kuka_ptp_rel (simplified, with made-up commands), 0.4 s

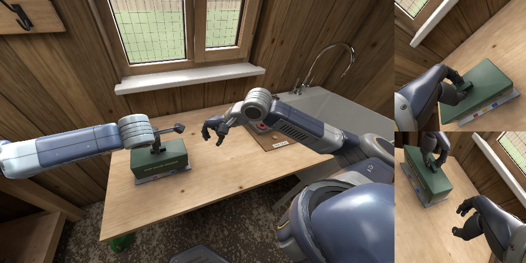R joints 68 84 -75 115 80 -71 18, 451 -203 137, -1 0 -100, 88 48 0, 36, tips 15 21 125, 24 72 125, 6 73 126, -10 40 66, -22 39 59. L joints 21 99 -91 104 60 -82 84, 489 15 120, 2 0 -100, -100 4 -2, 11, tips 15 -32 124, 23 -59 125, 6 -58 125, -10 -42 56, -22 -42 51. Torso joints 518. Base. Head -18 43. Camera 112 -27 544, 69 -23 -69, -31 -95 0

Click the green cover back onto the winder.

R: PTP_REL {A1 -0.06, A2 -0.02, A3 -0.04, A4 -0.14, A5 0.00, A6 0.03, A7 -0.08}
L: PTP_REL {A1 -0.16, A2 -1.39, A3 -1.65, A4 0.07, A5 -1.83, A6 0.93, A7 0.88}
L: GRIP(0.0)
L: SET_thumb({thumb_x -1.2, thumb_y 1.4, thumb_z 0.3})
L: SET_index({index_x 0.2, index_y -1.0, index_z 0.9})
L: SET_ring({ring_x -0.4, ring_y -1.1, ring_z -1.2})
